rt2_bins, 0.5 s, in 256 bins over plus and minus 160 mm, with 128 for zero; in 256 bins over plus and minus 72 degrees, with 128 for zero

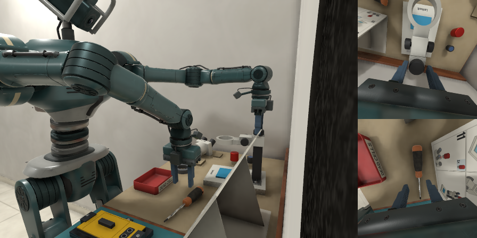R 407 86 94, -1 8 -100, 100 0 -1, 45. L 591 363 222, 0 0 -100, -2 100 0, 48. Base. Camera 709 -485 418, -47 86 -18, 88 48 -2

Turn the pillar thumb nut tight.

0 128 128 128 128 128 128 151 128 128 128 128 128 168 144 128 128 128
